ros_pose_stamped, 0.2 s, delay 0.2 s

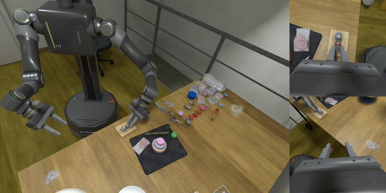R 643 79 852, 11 70 -71, 99 -15 0, 48. L 550 396 774, 41 -45 -79, -75 -66 -1, 17. Camera 1056 397 1510, -70 8 -71, 2 100 9
right_pose: {position: {x: 0.6427, y: 0.0794, z: 0.8517}, orientation: {x: -0.700, y: -0.603, z: -0.291, w: 0.248}}
right_gripper: {position: 0.0476}
left_pose: {position: {x: 0.5501, y: 0.3959, z: 0.7740}, orientation: {x: 0.862, y: -0.393, z: 0.294, w: 0.128}}
left_gripper: {position: 0.0169}

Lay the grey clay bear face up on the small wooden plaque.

right_pose: {position: {x: 0.6428, y: 0.0794, z: 0.8516}, orientation: {x: -0.700, y: -0.603, z: -0.291, w: 0.248}}
left_pose: {position: {x: 0.5500, y: 0.3959, z: 0.7739}, orientation: {x: 0.862, y: -0.393, z: 0.294, w: 0.128}}
left_gripper: {position: 0.0339}
